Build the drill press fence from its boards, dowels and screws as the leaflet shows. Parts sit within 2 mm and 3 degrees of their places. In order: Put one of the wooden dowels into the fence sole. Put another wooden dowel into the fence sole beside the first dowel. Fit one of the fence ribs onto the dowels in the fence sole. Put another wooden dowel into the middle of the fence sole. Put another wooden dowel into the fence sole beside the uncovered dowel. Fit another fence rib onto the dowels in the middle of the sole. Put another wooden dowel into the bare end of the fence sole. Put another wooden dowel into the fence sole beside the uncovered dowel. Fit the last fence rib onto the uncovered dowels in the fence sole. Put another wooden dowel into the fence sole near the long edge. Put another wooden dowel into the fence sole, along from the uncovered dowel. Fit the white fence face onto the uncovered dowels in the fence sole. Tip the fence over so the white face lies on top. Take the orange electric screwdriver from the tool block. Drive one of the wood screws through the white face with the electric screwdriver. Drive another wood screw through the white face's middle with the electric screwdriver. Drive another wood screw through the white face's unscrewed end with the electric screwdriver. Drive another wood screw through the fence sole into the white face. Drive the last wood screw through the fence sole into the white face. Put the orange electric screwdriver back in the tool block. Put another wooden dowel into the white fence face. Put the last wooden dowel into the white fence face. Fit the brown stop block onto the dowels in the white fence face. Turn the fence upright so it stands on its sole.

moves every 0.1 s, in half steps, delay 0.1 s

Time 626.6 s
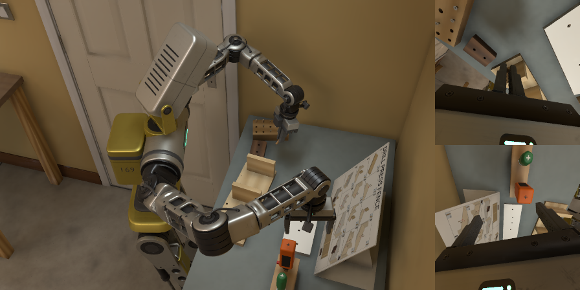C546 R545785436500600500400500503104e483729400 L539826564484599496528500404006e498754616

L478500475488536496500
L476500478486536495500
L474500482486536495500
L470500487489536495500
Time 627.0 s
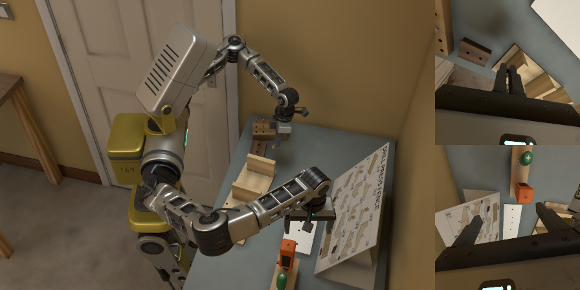C546 R545785436500600500400500503104e483729400 L534826559486599490501490400006e496755618

L469500488489536495500
L470500491489536495500
L469500493487536494500
L469500493489536492500
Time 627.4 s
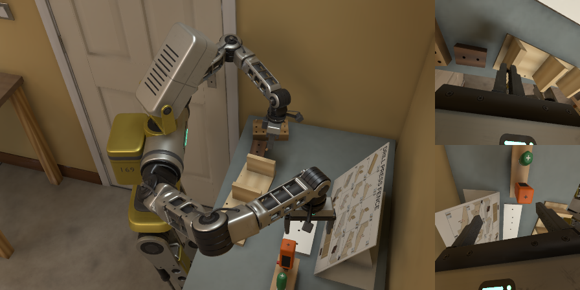C546 R545785436500600500400500503104e483729400 L528826556487598487477484404006e494756620

L469502493489536492500
L469502493490536493500e485498511
L469502493490536493500
L470502491490536490500
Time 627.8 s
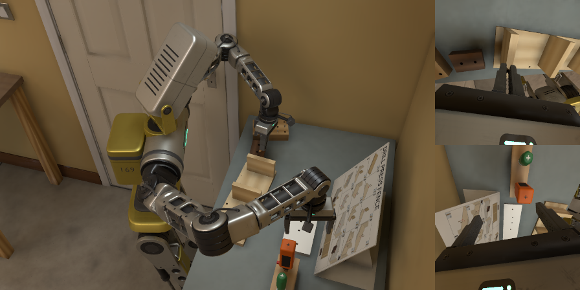C546 R546785436500600500400500503104e483729400 L521826555488598482451479415006e490757624

L468502490490536490500
L469502488490536490500
L470504487490536490500
L471506485490536490500
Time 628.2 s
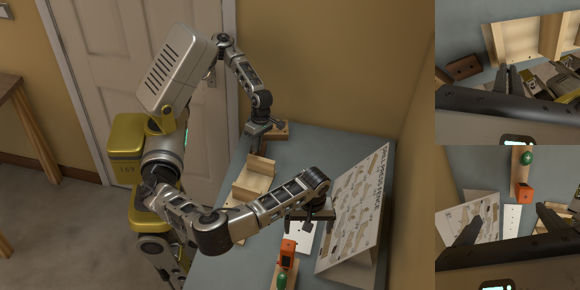C546 R545785436500600500400500503104e483729400 L515826553490597478429477434006e486758626

L471506485490534490500
L474508484491534489500
L474508482489536488500
L475510480489536488500
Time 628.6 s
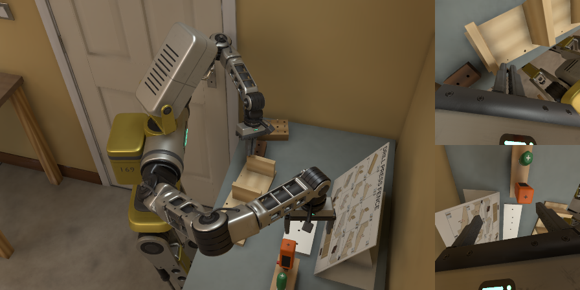C546 R545785436500600500400500503104e483729400 L508828549491596473411480459006e483760628

L478510480492534487500
L479510478492534487500
L480510476490536486500e506504495
L481512475490536486500e509502494
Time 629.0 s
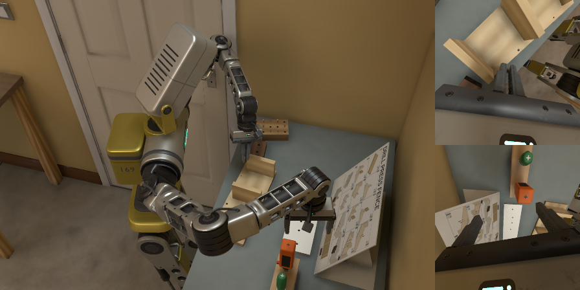C546 R545785436500600500400500503104e483729400 L504830545493595469403487482006e484762628

L483512476490534486500
L481516472493532485500
L473536459495524489500
L466554447496516492500
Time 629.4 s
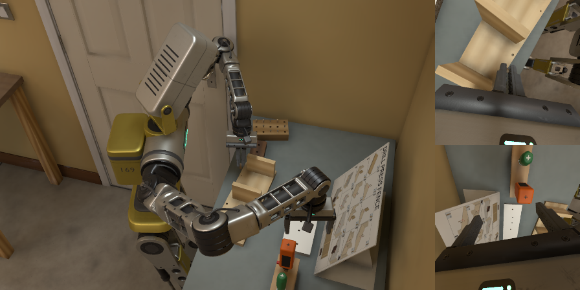C546 R545785436500600500400500503104e483729400 L499834538495593464401498511006e488764625

L475560463
L489552485
L497532498
hold
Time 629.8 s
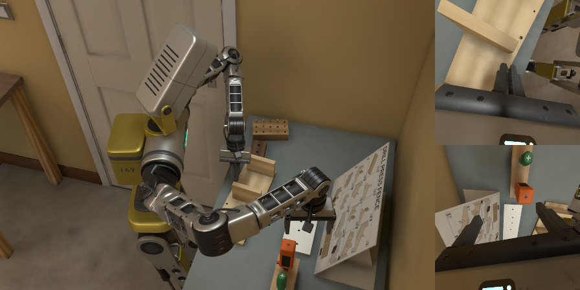C546 R546785436500600500400500503104e483729400 L494844532495593463401500515006e493771620

hold
hold
hold
L499514502
L499526502
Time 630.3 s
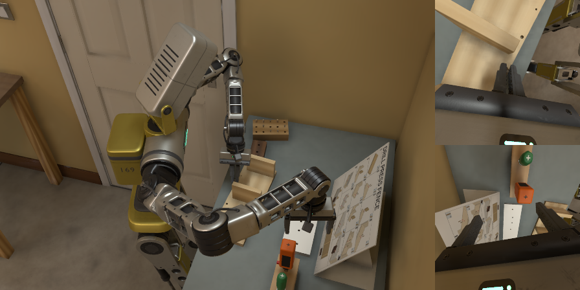C546 R545785436500600500400500503104e483729400 L494846532495593463401501515006e493772620

L499526502
L500516500e506500495
L500512500e506498495
L500508500e502502497
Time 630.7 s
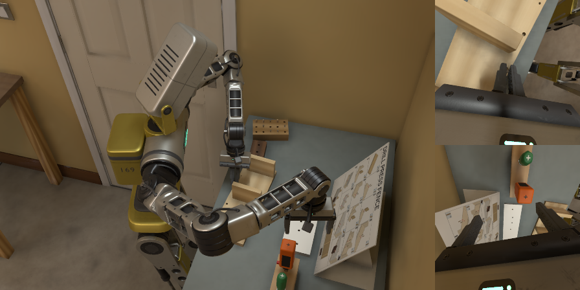C546 R545785436500600500400500503104e483729400 L494850532495593463401500515006e493773619

L500508500e501504498
L500508500e500504500
Le500502500
L502506501
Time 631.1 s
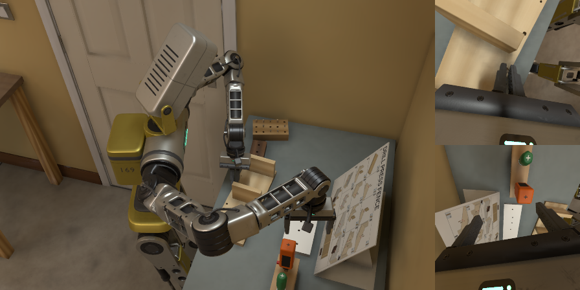C546 R545785436500600500400500503104e483729400 L494852532495593463401501515006e493774619

hold
hold
L502512501
L502520501
L502524501
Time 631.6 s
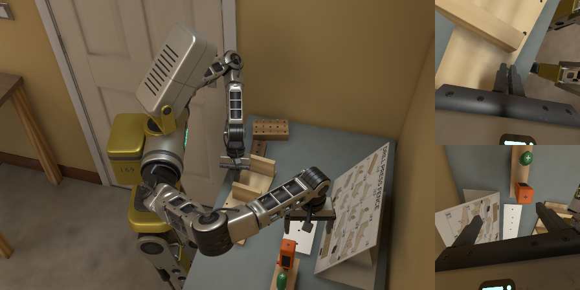C546 R545785436500600500400500503104e483729400 L494852532495593463401500515006e493774619

L502526501502500501500
L502524501
hold
hold
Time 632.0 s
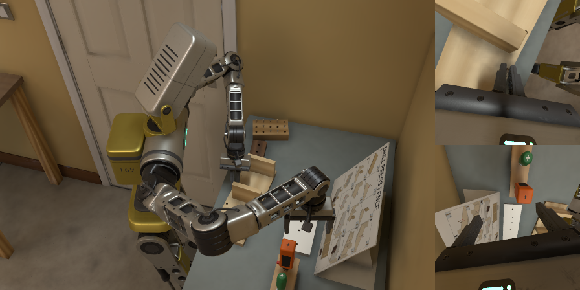C546 R545785436500600500400500503104e483729400 L494854532494593463401500516006e493775619

L502510501
L502502501502500501516
hold
L502500501
hold
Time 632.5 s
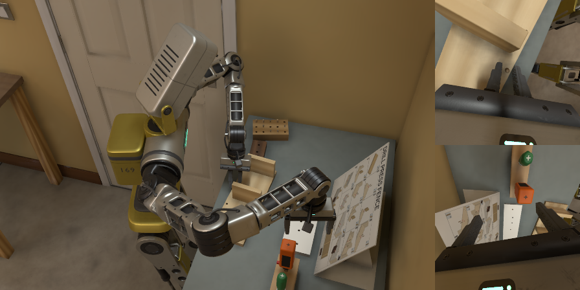C546 R546785436500600500400500503104e483729400 L494854532494593463401500516022e494775618

L500494500
L500472500
L500446500
L497440500500508500500
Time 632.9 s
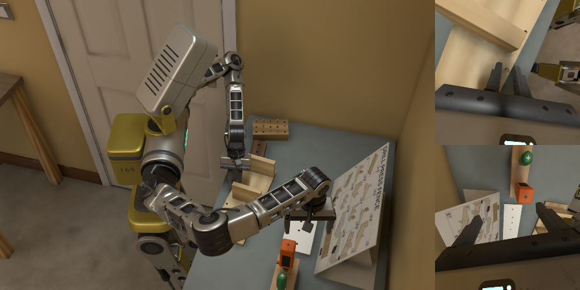C546 R546785436500600500400500503104e483729400 L494852532494593463401500516022e493774619

L499448504500516500500
L506444523500524500500
L511438547500532500500
L517440563500536500500
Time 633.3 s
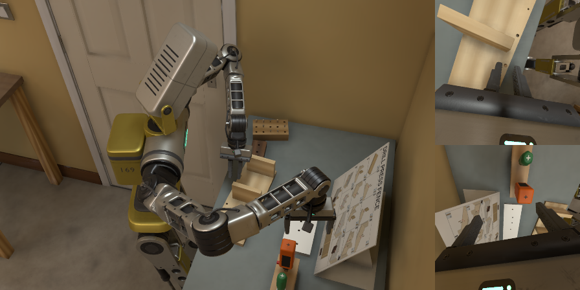C546 R546785436500600500400500503104e483729400 L495837535489593464404500529022e489764624

L518450571500536500500
L522462581502536501500
L523470586502536501500
L526480589502536501500
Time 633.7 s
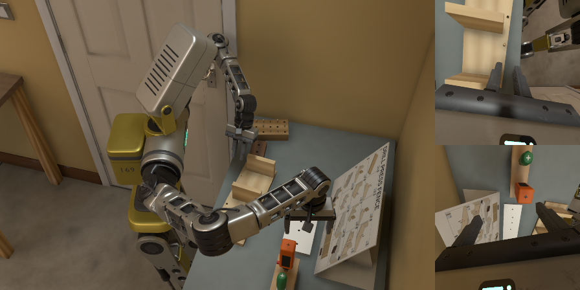C546 R545785436500600500400500503104e483729400 L499828549482593468413500550022e479760630

L527486590500538500497
L526494592502538501500
L525498593502536501500
Re502500501 L525500593502536501500e484494506
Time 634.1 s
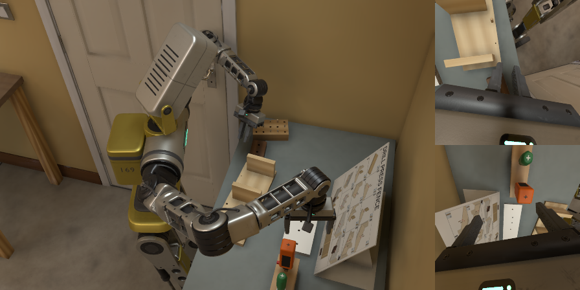C546 R545785436500600500400500503104e483729400 L505824570473593475432500574019e469760635

L525500593502536501500
L528500593502536501500
L528502593500536500500
L527502594501536498500
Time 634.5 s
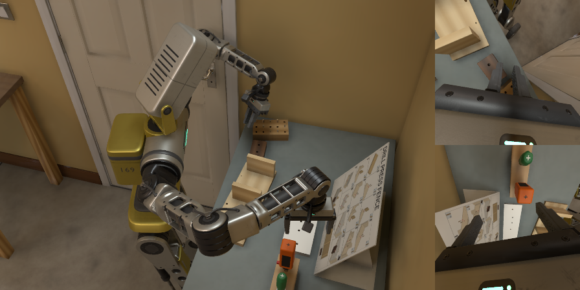C546 R545785436500600500400500503104e483729400 L509824588467593481451500587019e468759635

L527504594503536500500
L528508593503536500500
L528516585503538500500
L521542568503538500500
